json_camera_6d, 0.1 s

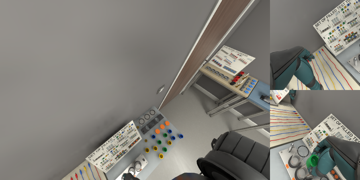R -33 633 637, 0 55 83, -91 -35 23, 33, tips 15 22 124, 24 70 125, 6 70 125, -10 43 56. L -247 749 478, 0 56 83, 59 67 -45, 96, tips 15 12 123, 21 -106 124, 4 -106 125, -13 -107 122. Base. Camera 1057, 0 -56 -83
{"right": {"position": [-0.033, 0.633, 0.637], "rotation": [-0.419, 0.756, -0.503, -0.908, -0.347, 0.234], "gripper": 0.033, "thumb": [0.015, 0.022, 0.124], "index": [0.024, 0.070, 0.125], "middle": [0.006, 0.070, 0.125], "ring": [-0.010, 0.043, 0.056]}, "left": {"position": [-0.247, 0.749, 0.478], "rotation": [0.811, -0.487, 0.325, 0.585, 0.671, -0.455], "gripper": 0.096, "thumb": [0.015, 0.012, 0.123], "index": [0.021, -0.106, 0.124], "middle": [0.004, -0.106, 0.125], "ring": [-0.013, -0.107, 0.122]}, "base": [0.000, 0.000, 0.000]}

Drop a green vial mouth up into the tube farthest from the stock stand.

{"right": {"position": [-0.067, 0.649, 0.628], "rotation": [-0.395, 0.761, -0.516, -0.919, -0.326, 0.223], "gripper": 0.018, "thumb": [0.016, 0.035, 0.121], "index": [0.023, 0.061, 0.124], "middle": [0.006, 0.065, 0.123], "ring": [-0.010, 0.043, 0.055]}, "left": {"position": [-0.247, 0.748, 0.478], "rotation": [0.811, -0.487, 0.324, 0.585, 0.671, -0.455], "gripper": 0.096, "thumb": [0.015, 0.012, 0.123], "index": [0.021, -0.106, 0.124], "middle": [0.004, -0.106, 0.125], "ring": [-0.013, -0.107, 0.122]}, "base": [0.000, 0.000, 0.000]}
